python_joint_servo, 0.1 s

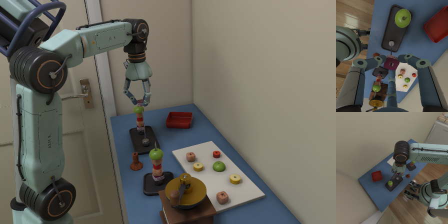R joints -24 -9 88 -5 90 50, 355 125 201, 0 0 -100, 90 -44 0, 31, tips 0 -23 146, 21 12 146, -21 12 146. Torso joints 84. Base. Camera -15 -738 605, 43 79 -44, 86 -51 -5
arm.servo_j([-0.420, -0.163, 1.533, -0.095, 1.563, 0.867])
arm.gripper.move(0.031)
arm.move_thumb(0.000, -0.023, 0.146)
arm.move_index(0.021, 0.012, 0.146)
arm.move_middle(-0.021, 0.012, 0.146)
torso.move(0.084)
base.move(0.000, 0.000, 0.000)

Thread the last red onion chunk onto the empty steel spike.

arm.servo_j([-0.414, -0.165, 1.536, -0.086, 1.560, 0.861])
arm.gripper.move(0.016)
arm.move_thumb(0.000, -0.018, 0.145)
arm.move_index(0.015, 0.008, 0.144)
arm.move_middle(-0.014, 0.008, 0.144)
